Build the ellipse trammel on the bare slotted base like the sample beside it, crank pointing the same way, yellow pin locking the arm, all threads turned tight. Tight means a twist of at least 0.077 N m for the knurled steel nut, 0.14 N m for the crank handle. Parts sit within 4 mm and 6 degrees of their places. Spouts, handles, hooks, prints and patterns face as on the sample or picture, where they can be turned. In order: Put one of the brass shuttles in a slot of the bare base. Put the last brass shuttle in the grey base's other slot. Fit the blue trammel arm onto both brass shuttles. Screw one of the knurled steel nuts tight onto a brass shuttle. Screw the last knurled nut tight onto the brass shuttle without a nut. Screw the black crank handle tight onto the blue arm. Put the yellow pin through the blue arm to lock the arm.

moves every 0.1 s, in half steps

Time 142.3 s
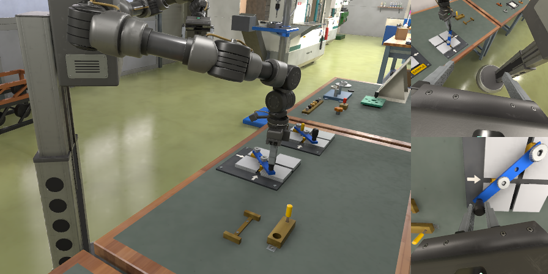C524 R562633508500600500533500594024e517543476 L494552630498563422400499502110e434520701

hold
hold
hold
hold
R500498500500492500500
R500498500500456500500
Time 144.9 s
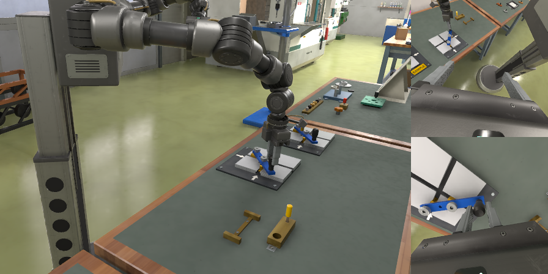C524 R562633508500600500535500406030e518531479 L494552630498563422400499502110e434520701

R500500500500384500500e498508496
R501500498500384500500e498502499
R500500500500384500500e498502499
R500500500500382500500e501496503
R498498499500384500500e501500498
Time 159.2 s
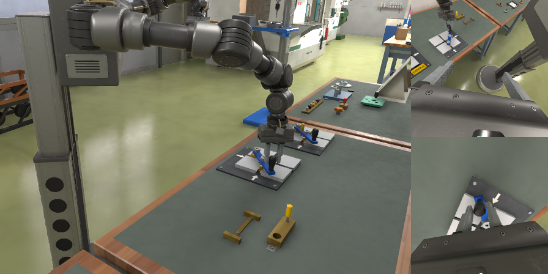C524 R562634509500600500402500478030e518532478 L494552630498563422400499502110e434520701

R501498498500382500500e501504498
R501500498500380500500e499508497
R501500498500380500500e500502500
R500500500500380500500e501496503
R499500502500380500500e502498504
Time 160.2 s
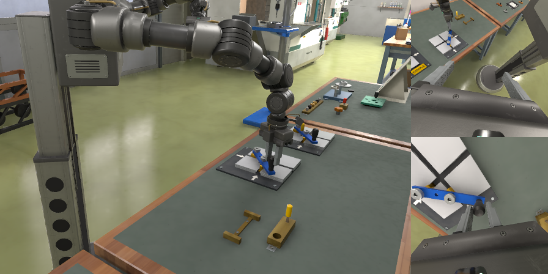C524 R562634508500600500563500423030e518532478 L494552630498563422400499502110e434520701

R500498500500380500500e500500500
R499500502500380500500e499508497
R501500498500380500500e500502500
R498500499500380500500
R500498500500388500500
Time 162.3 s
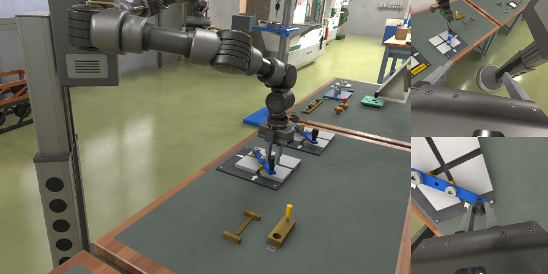C524 R562634509500600500567500426024e517538476 L494552630498563422400499502110e434520701

R500500500500620500500
R500502500500620500500
R500502500500620500500e499512502
R500502500500618500500e497500498
R500502500500620500500e498496499
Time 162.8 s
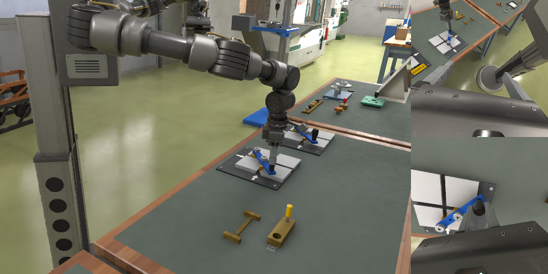C524 R562634508500600500472500404024e517542476 L494552630498563422400499502110e434520701

R500502500500620500500
R500502500500622500500e500500500
R500502500498620499500e501496503
R498500499498620499500
R500500500500620500500e500502500
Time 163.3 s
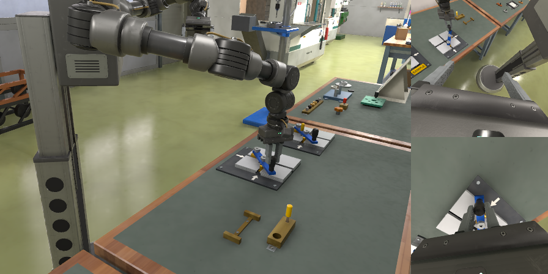C524 R562634509500600500403500475024e517542475 L494552630498563422400499502110e434520701

R501502498500620500500e501498503
R501500498500620500500
R500500500500620500500e500500500
R500500500500622500500e502496504
R500500500500620500500e500494500
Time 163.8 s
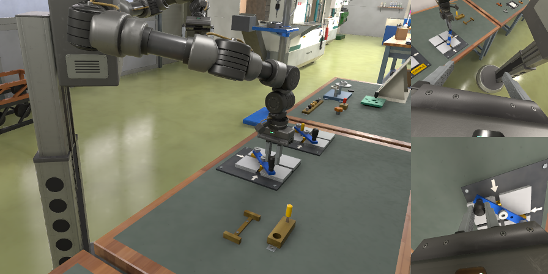C524 R562634508500600500428500570024e517542476 L494552630498563422400499502110e434521701

R500502500500620500500e501500503
R498502499500620500500e500502500
R500500500500620500500
R500502500500620500500e499512502
R500502500500614500500
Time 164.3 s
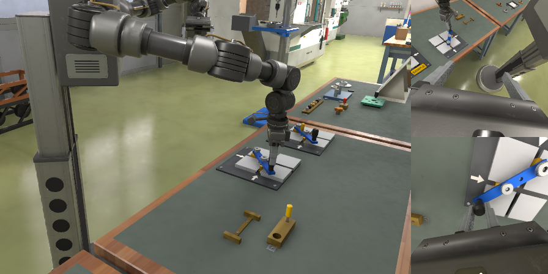C524 R562634508500600500522500598024e517543476 L494552630498563422400499502110e434520701

R500500500498576499500
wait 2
R500500500500500500500
hold
R500500500500500500506
hold
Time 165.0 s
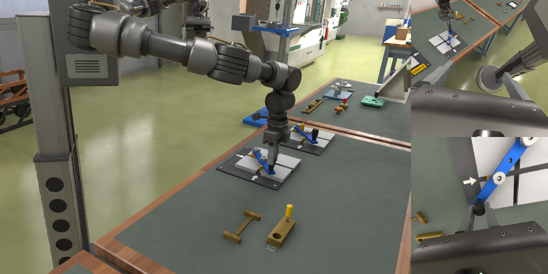C524 R562634508500600500553500585024e516544476 L494552630498563422400499502110e434520701

hold
hold
hold
R500500500
R500500500500476500500
R500500500500432500500
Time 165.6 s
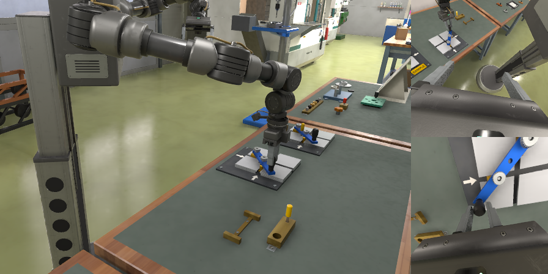C524 R562634508500600500549500587030e516544476 L494552630498563422400499502110e434520701

R500500500500396500500
R498500499500382500500
R500500500500380500500e505474503
R501498498500380500500
R500500500500380500500
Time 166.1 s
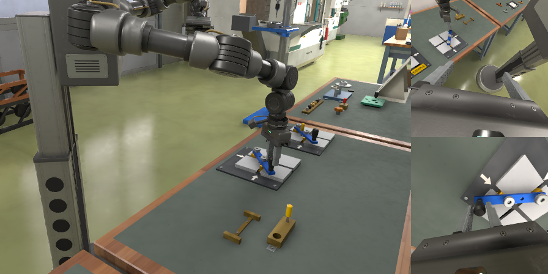C524 R562634509500600500457500590030e517539476 L494552630498563422400499502110e434520701

R498500499500380500500
R498500499500380500500
R500498500500382500500e507468512
R500500500500380500500
R500498500498380499500e503482507
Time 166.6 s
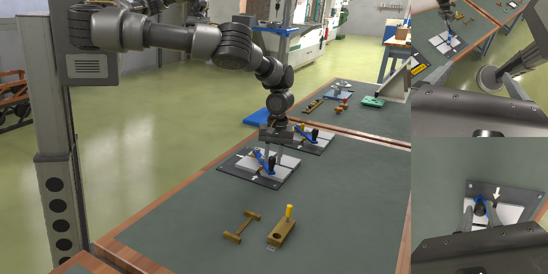C524 R562634509500600500401500511030e518533478 L494552630498563422400499502110e434520701

R498500499498380499500
R500500500500380500500e498500499
R501500498500380500500
R501500498500380500500e500500500
R500498500500380500500e501506498
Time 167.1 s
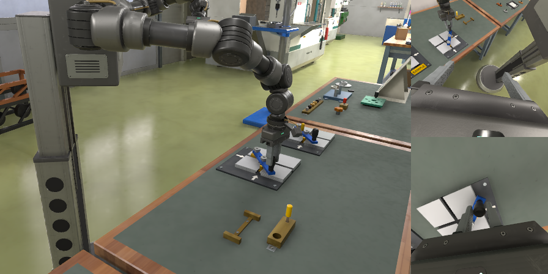C524 R562634508500600500440500420030e518531478 L494552630498563422400499502110e434520701

R499498502500380500500
R498500499500380500500e500498500
R500500500500380500500e502498504
R500500500500380500500e500504500
R500500500500380500500e498504499
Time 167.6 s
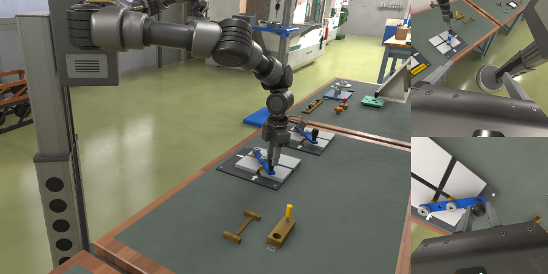C524 R562634509500600500537501407030e518532478 L494552630498563422400499502110e434520701

R501500498500380500500e502504501
R499500497500380500500e500500500
R498500499500378500500e502500501
R498500499500378500500e500498500
R500500500500404500500e500504500
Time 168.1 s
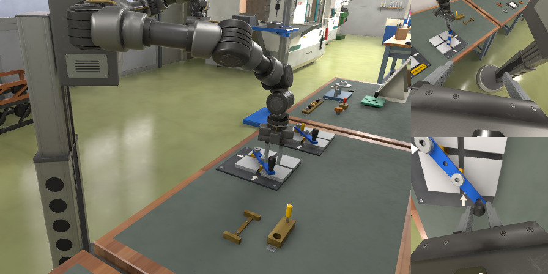C524 R562634508500600500599500483030e518532478 L494552630498563422400499502110e434520701

R500500500500448500500
R500500500
R500500500500498500500
R499498502500500500491
hold
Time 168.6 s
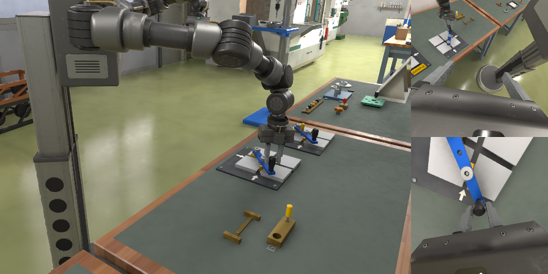C524 R562634508500600500600500506029e518532478 L494552630498563422400499502110e434520701

hold
R500500500
R500500500500524500500
R500500500500568500496
R500500500500604500500
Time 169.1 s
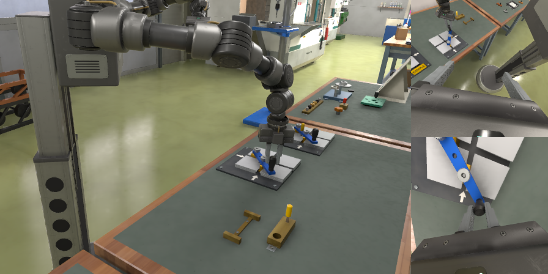C524 R562634508500600500599500487024e518533478 L494552630498563422400499502110e434520701

R500500500501618498500
R500500500501620498500
R500500500500620500500
R502500501500606500500
R502500501500474500500
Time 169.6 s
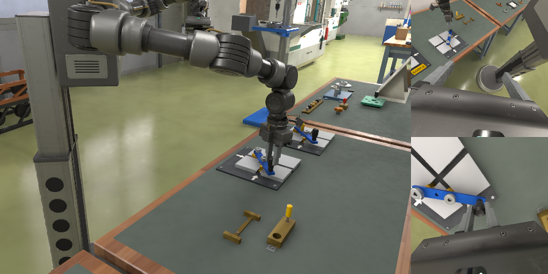C524 R562634508499600500545500411025e517540477 L493552630498563422400499502110e434520701

hold
R497500501500452500500
hold
hold
hold
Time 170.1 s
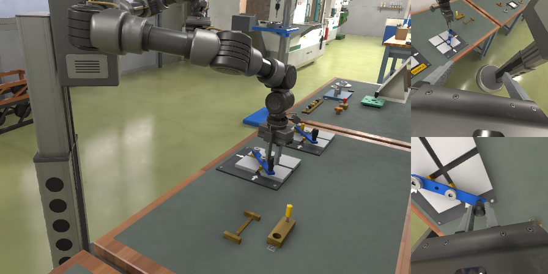C524 R562634508500600500569500428024e518538476 L494552630498563422400499502110e434521701

R500500500499514502500
R500500500499530502500
R502500501500540500500
R502500501500542500500
R503500499500542500500
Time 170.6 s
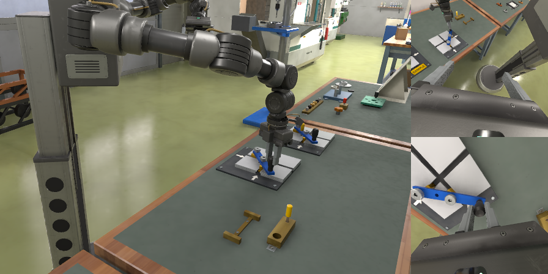C524 R562634508499600500551500414024e517539476 L494552630498563422400499502110e434521701

R502500501500540500500
R500500500500526500500
R502500501
hold
hold
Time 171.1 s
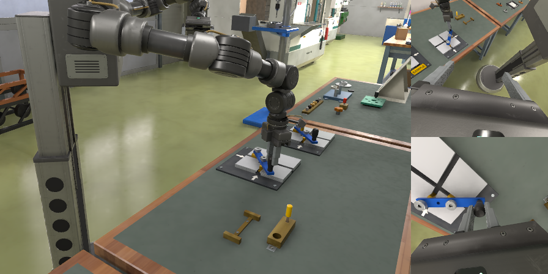C524 R562634508499600500535500406024e517540477 L493552630498563422400499502110e434520701

R503500502501496498500
R503500502501490498500
R503500502
hold
hold
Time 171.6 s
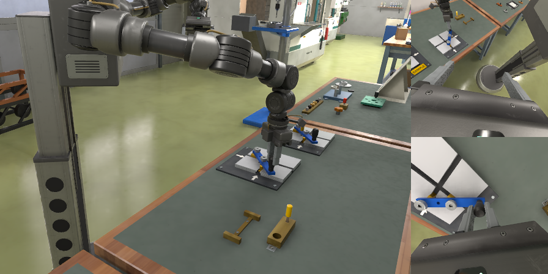C524 R563634508500600500539500408024e517540477 L494552630498563422400499502110e434521701

R498500499502498501521
hold
hold
R500500500499500502500
hold
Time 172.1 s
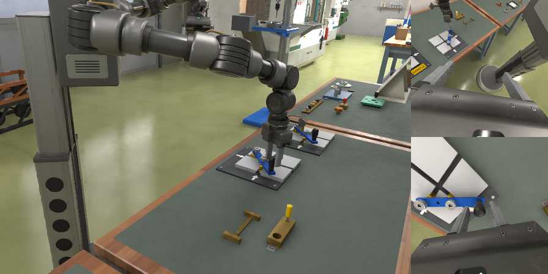C524 R563634508499600500540500408045e517540477 L494552630498563422400499502110e434520701

hold
hold
hold
R498486499
R498470499
R501454496
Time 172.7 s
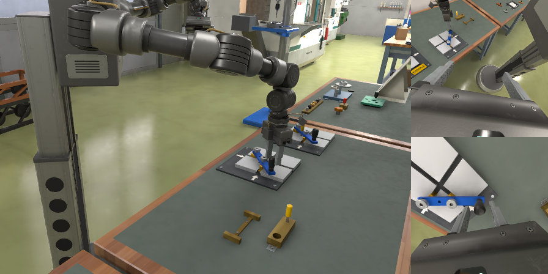C524 R563632508499600500540500408045e517538476 L494552630498563422400499502110e434520701

R499446487501502498500e502458470
R500450461502508494500e495450441
R499462431505516489500
R498478404506522485500
R499490388507526483500
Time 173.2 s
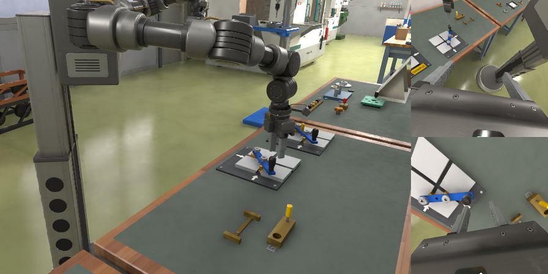C524 R563621497507600502531500405045e515530459 L494552630498563422400499502110e434520701

R501496382505526482500
R501498382505528482500
R500498384504528481500
R501500382502528479500
R500506379502526479500
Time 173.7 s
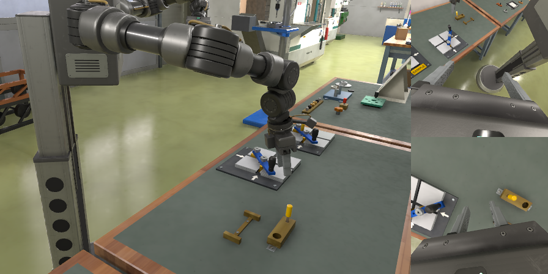C524 R563621468523597502508500400045e502531431 L494552630498563422400499502110e434520701

R500514384502526479497
R499528402500524483497
R502536426499520484500
R501538460498512489497
R501530484499508494497
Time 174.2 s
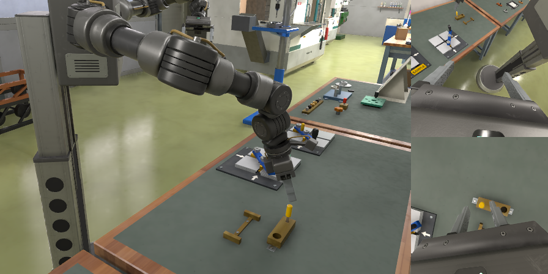C524 R563627446536593496490500401045e491535418 L494552630498563422400499502110e434520701

R501520498499504497497
R500512500
hold
hold
hold
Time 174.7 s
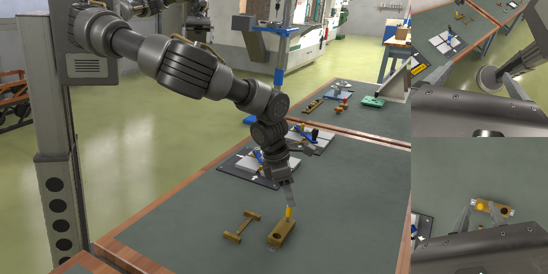C524 R563630445537593496488500401042e491537418 L494552630498563422400499502110e434520701

hold
R500508500500500500497
R500518500e507504507
R500530500
R502532501500498500493
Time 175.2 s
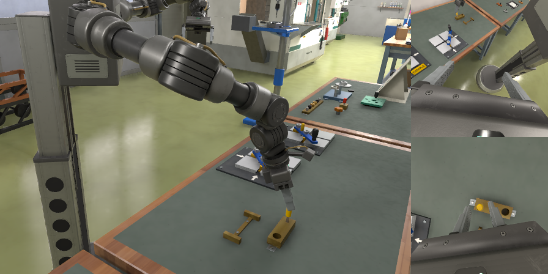C524 R563634446537593495488500401033e492538419 L494552630498563422400499502110e434520701

R500526500
R500518500500500500500
R500508500
R500504500
hold
hold
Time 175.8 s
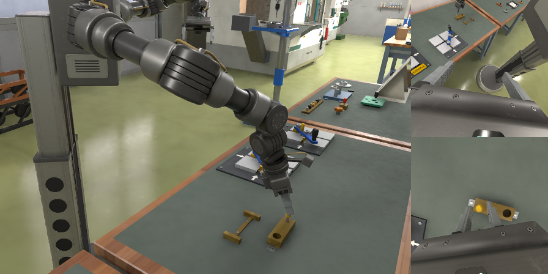C524 R563638445537593496488500401032e493540421 L494552630498563422400499502110e434520701

hold
R500500500500500500468
hold
hold
hold
hold
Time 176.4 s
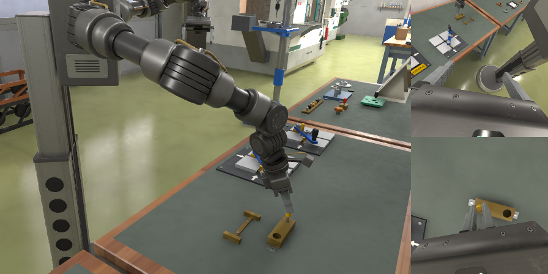C524 R563638446537593496488500401013e493540421 L494552630498563422400499502110e434520701

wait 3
R500488500
R500470500
R499442502
R497416505
R497400515
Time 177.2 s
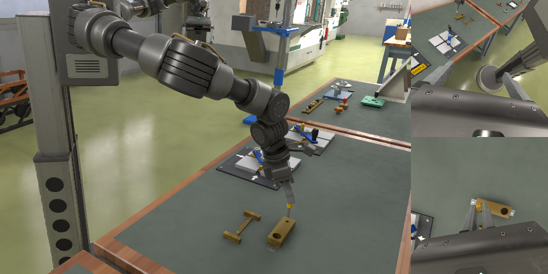C524 R563628446537593496488500401013e491535418 L494552630498563422400499502110e434520701

R498396530
R498412549499496502500
R496430570500494500500e522460520
R494458590500490500500
R494478605500486500500
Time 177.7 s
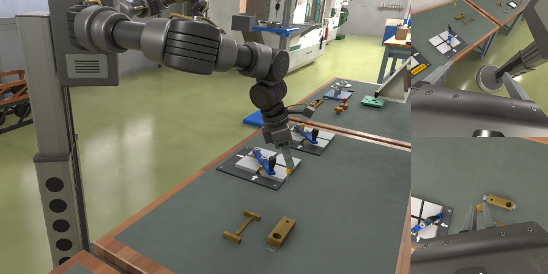C524 R562608459538593497492500400013e494526421 L494552630498563422400499502110e434521701

R494492615499484502500
R493498616499486502500
R492500618500486500500
R492500618500484500500
R492500618500484500500e543496578
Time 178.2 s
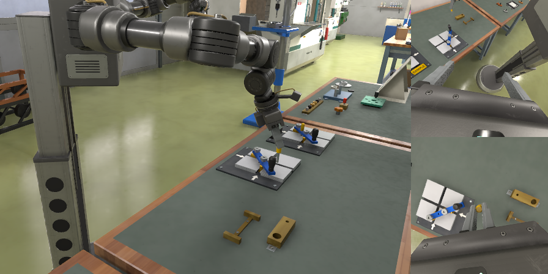C524 R560607488538593501505499400013e506526436 L494552630498563422400499502110e434520701

R491500615502486501500
R492500618502486501500
R491502615500484500500
R491508615501484498500
R492518611501486498500
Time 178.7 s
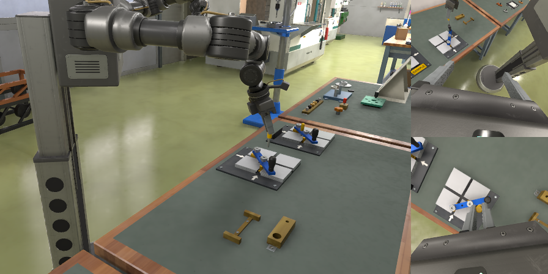C524 R559608517537593506518500402013e515526457 L494552630498563422400499502110e434521701

R493536599500486500500
R494552583500486500500
R496564555500488500500e506536548
R498568530501490498500
R500552510501494498500
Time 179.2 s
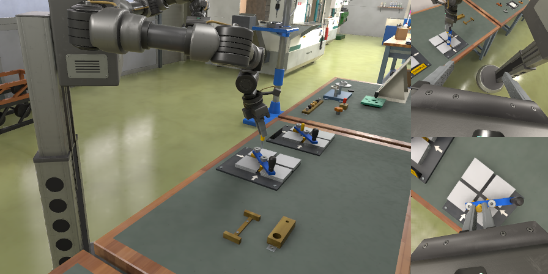C524 R557621535536593510528499404013e518534473 L494552630498563422400499502110e434520701

R498536503
R500516500500498500500
R498510499
hold
hold
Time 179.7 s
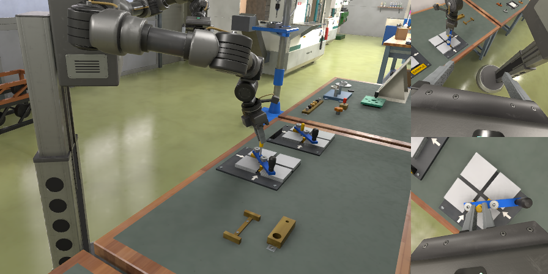C524 R557626535536593511530500405013e517538473 L494552630498563422400499502110e434520701

hold
hold
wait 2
R500504500
R500508500
R498512499
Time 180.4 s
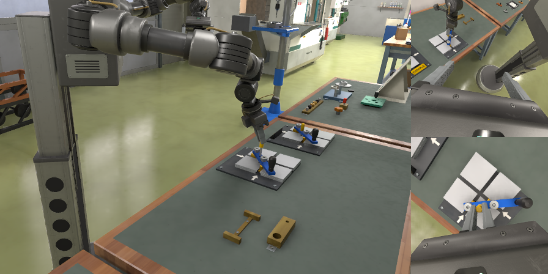C524 R557627535536593511530499405013e517538473 L494552630498563422400499502110e434520701

R500512500
R500512500
R499512502
R497512501
R498512499
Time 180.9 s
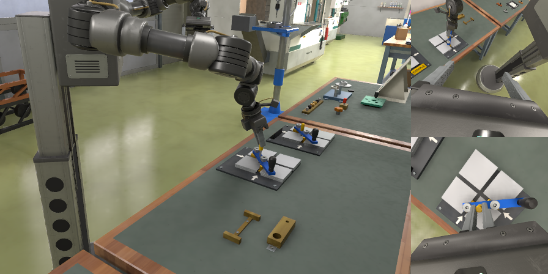C524 R557630535536593511530500405013e517540474 L494552630498563422400499502110e434520701

R500510500
R500510500
R500512500
R500512500
R500512500
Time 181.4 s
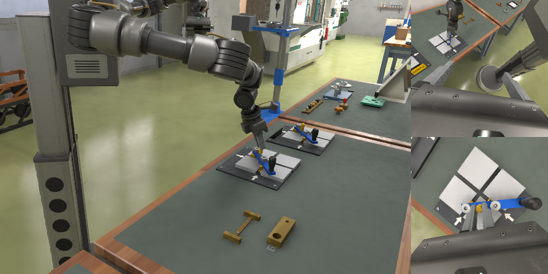C524 R557633535536593511530500405013e517542474 L494552630498563422400499502110e434520701

R500512500
R498512499
R500512500
R500512500
R500510500
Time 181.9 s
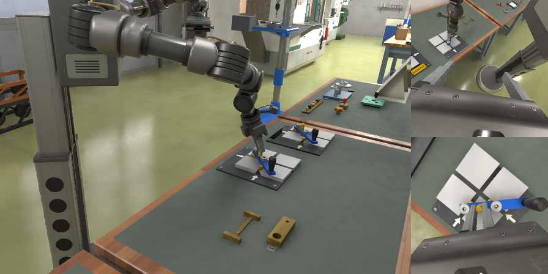C524 R557636535536593511530500405013e516544475 L494552630498563422400499502110e434520701

R498506499
hold
hold
R500502500500500500512
hold
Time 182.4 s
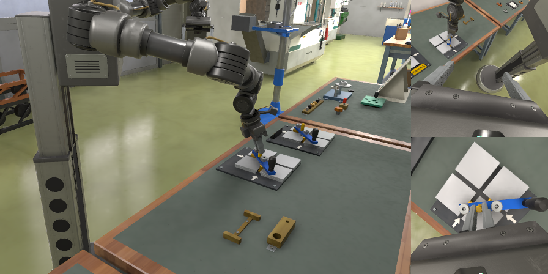C524 R557637535536593511530500405016e516545474 L494552630498563422400499502110e434520701

hold
hold
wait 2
R500486500
R498472499500500500516
R498444499
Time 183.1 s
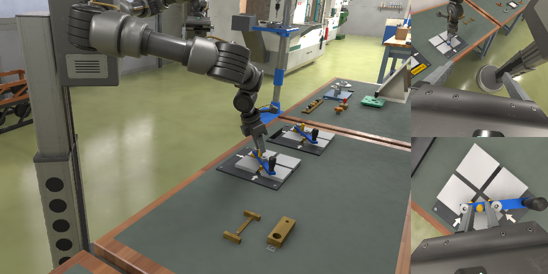C524 R557634535536593511530500405025e516543474 L494552630498563422400499502110e434520701

R497422498500500500540
R489404495500500500528
R481400492500500500530
R477410491e501434484
R480428491500500500507e500446486
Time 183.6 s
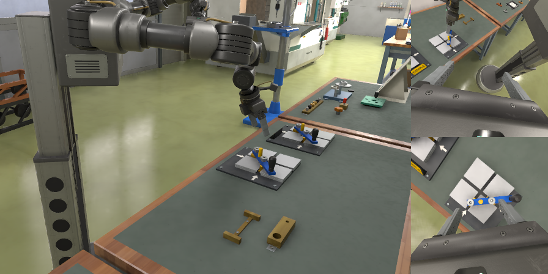C524 R554613534536592511530500405084e517530470 L494552630498563422400499502110e434520701

R483452493
R489472495
R494484498
hold
hold
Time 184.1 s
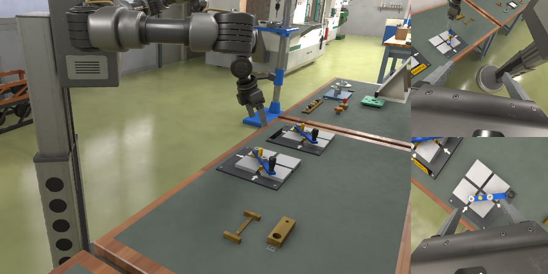C524 R551606533536593511530500405089e517524468 L494552630498563422400499502110e434521701

hold
hold
hold
hold
R500498500
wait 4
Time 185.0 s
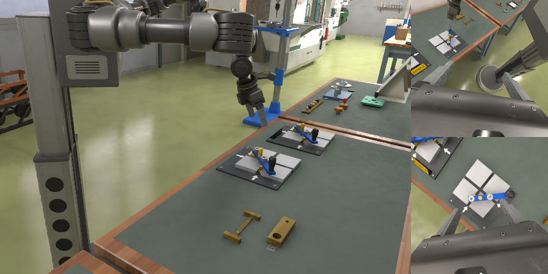C524 R551605533536593511530500405089e517524468 L494552630498563422400499502110e434521701

hold
hold
hold
hold
hold
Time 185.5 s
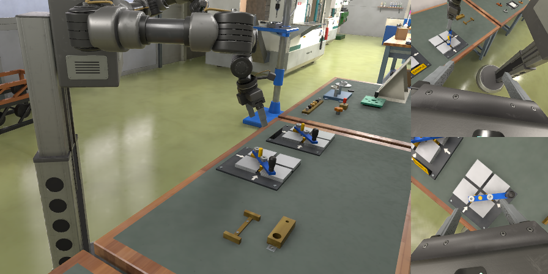C524 R551605533536593511530500405089e517524468 L494552630498563422400499502110e434521701

done
